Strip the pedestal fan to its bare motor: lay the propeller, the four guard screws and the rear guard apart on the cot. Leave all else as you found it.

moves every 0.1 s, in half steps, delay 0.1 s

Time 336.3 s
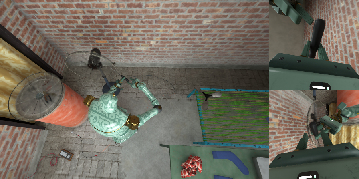C566 R470814413427542555447517417044e549806324 L457810426569447549486557581026e374854343

B493500504
B498501502
B499506505
B498514512
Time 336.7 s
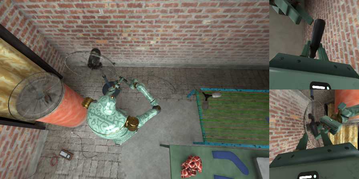C566 R466814411426542553449517416044e547806323 L453810423568447550484557581026e372854340

B496522520
B495530528
B494537534
B493543539
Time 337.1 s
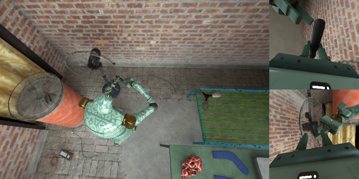C566 R451814415423542549454517413044e537806332 L437810427565447554480557580026e361854339

B491548543
B490550546
B490552547
B490552547
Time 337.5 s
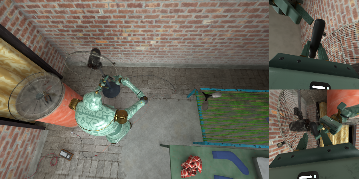C566 R410814422417542537467517407044e503806355 L395810432557447563469557576026e329854333

B491550545
B491547543
B492542538
B493537533
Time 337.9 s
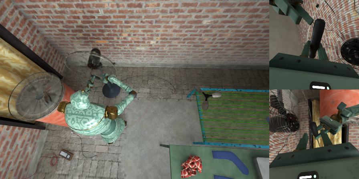C566 R372814424413542526479517404044e475806368 L355811431548447570459557571026e304854324

B495530527
B497522520
B498513512
hold
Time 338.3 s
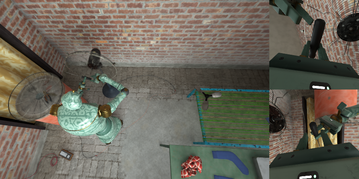C566 R351814422411542520487517402044e460806374 L333811428542447573454557568026e293854319

hold
hold
hold
hold
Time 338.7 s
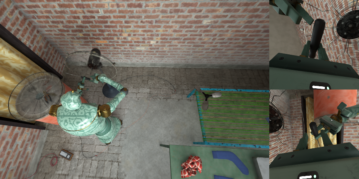C566 R351814422411542519487517402044e460806374 L334810428542447574453557568026e293855319

hold
hold
B500499501
B500492508
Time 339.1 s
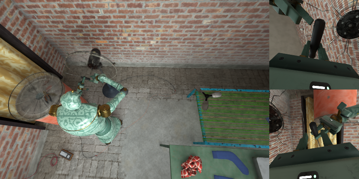C566 R351814422411542519487517402044e460806374 L333810428542447574453557568026e293854319

B500479520
B500467532
B500459539
B500457542
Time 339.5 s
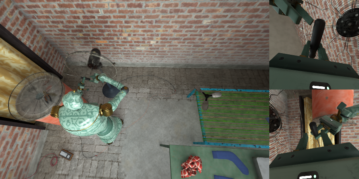C566 R352814421410542514492517402044e464806379 L334811426538447576450557565026e300854315

B500460539
B500468532
B500479520
hold
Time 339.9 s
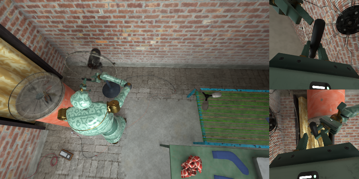C566 R356814420409542503504517402044e472806392 L338810423529447580442557558026e317854308

hold
hold
hold
hold
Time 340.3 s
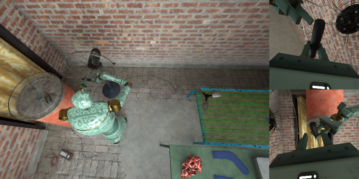C566 R355814419409542503505517402044e472806392 L337811422528447580442557558026e318854308

hold
hold
R526486499 L485484507494498515500
R550476499 L475468517486496529500
